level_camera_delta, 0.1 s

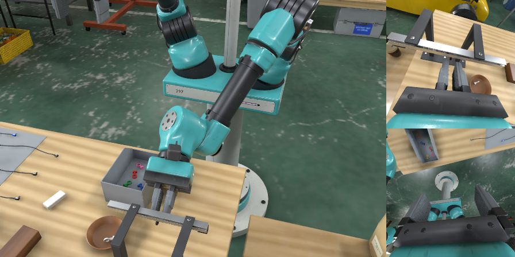R -252 276 765, 0 100 0, -95 0 31, 94. L -69 561 436, -21 44 -87, -97 -3 23, 12. Camera 693, 0 62 78, 100 1 0

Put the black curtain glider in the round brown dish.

R500500500 L500507484498505498500
